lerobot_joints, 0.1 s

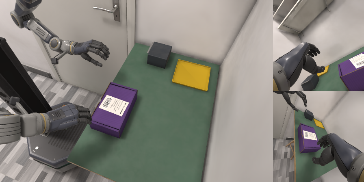R joints 27 20 -10 111 53 -102 -47, 439 -160 989, 14 20 -97, 54 81 24, 52, tips 15 13 124, 21 80 126, 4 81 126, -12 81 121, -27 83 109. L joints -14 -40 -8 122 49 26 -53, 397 141 1000, 87 -1 -49, -49 0 -87, 52, tips 15 -13 124, 21 -80 125, 4 -80 125, -13 -81 122, -28 -82 110. Torso joints 620. Base. Camera 732 -381 1605, -18 56 -81, 94 33 2
{"right_j1.pos": 26.7, "right_j2.pos": 19.9, "right_j3.pos": -10.1, "right_j4.pos": 111.3, "right_j5.pos": 53.1, "right_j6.pos": -102.2, "right_j7.pos": -46.9, "right_grip.pos": 55, "right_thumb_x.pos": 15.3, "right_thumb_y.pos": 13.1, "right_thumb_z.pos": 124.0, "right_index_x.pos": 21.1, "right_index_y.pos": 80.4, "right_index_z.pos": 125.5, "right_middle_x.pos": 3.6, "right_middle_y.pos": 80.5, "right_middle_z.pos": 125.6, "right_ring_x.pos": -12.2, "right_ring_y.pos": 81.1, "right_ring_z.pos": 121.5, "right_little_x.pos": -27.5, "right_little_y.pos": 83.1, "right_little_z.pos": 109.4, "left_j1.pos": -14.4, "left_j2.pos": -39.9, "left_j3.pos": -7.8, "left_j4.pos": 122.0, "left_j5.pos": 48.5, "left_j6.pos": 25.6, "left_j7.pos": -53.5, "left_grip.pos": 54, "left_thumb_x.pos": 15.0, "left_thumb_y.pos": -13.3, "left_thumb_z.pos": 124.4, "left_index_x.pos": 21.3, "left_index_y.pos": -80.1, "left_index_z.pos": 125.2, "left_middle_x.pos": 3.8, "left_middle_y.pos": -80.0, "left_middle_z.pos": 124.8, "left_ring_x.pos": -12.7, "left_ring_y.pos": -81.0, "left_ring_z.pos": 121.7, "left_little_x.pos": -27.5, "left_little_y.pos": -82.4, "left_little_z.pos": 109.5, "t1.pos": 620.4, "forward.pos": 0.0, "left.pos": 0.0, "turn_left.pos": 0.0}

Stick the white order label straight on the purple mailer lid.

{"right_j1.pos": 27.4, "right_j2.pos": 19.5, "right_j3.pos": -9.4, "right_j4.pos": 111.7, "right_j5.pos": 53.6, "right_j6.pos": -102.2, "right_j7.pos": -47.2, "right_grip.pos": 55, "right_thumb_x.pos": 15.4, "right_thumb_y.pos": 13.2, "right_thumb_z.pos": 124.0, "right_index_x.pos": 21.2, "right_index_y.pos": 80.8, "right_index_z.pos": 125.5, "right_middle_x.pos": 3.6, "right_middle_y.pos": 80.3, "right_middle_z.pos": 125.5, "right_ring_x.pos": -12.0, "right_ring_y.pos": 80.8, "right_ring_z.pos": 121.8, "right_little_x.pos": -27.5, "right_little_y.pos": 83.3, "right_little_z.pos": 109.4, "left_j1.pos": -14.3, "left_j2.pos": -39.9, "left_j3.pos": -7.7, "left_j4.pos": 121.9, "left_j5.pos": 48.6, "left_j6.pos": 25.6, "left_j7.pos": -53.5, "left_grip.pos": 54, "left_thumb_x.pos": 15.1, "left_thumb_y.pos": -13.6, "left_thumb_z.pos": 124.3, "left_index_x.pos": 21.3, "left_index_y.pos": -80.2, "left_index_z.pos": 125.1, "left_middle_x.pos": 3.8, "left_middle_y.pos": -80.1, "left_middle_z.pos": 124.7, "left_ring_x.pos": -12.7, "left_ring_y.pos": -80.6, "left_ring_z.pos": 121.7, "left_little_x.pos": -27.5, "left_little_y.pos": -82.6, "left_little_z.pos": 109.5, "t1.pos": 620.4, "forward.pos": 0.1, "left.pos": 0.0, "turn_left.pos": 0.0}
